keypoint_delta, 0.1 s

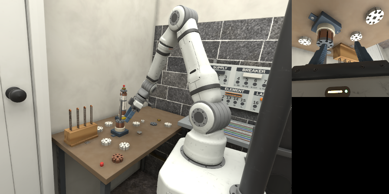R -83 327 842, -51 86 -9, 17 0 -99, 68. Base. Camera 450, 2 23 97, 100 -9 0

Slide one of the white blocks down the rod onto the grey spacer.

R466504463533518504536518504 B500500500
